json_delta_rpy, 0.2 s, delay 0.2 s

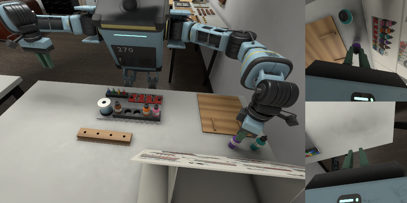R 373 -355 170, 1 0 -100, -5 -100 0, 19. L 606 485 79, 0 0 -100, 86 -51 0, 18. Base. Camera 925 183 543, -70 -5 -71, -10 100 2

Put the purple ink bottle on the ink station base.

{"left": {"position": {"x": -0.1, "y": -20.9, "z": 20.0}, "grip": 0.00}}
